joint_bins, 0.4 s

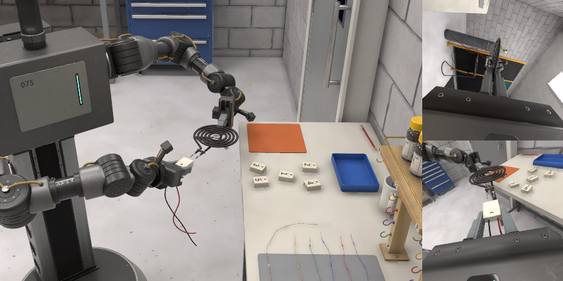R joints 70 -1 -80 83 -41 17 -120, 412 247 122, -36 85 -38, 93 37 -3, 35. L joints 112 128 -133 114 -15 55 -37, 299 468 127, 67 -74 2, 1 3 100, 5. Torso joints 708. Camera 1443 -380 952, -69 49 -52, 58 82 0

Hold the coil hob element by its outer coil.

128 125 128 129 129 122 130 39 128 128 128 128 128 128 128 0 128
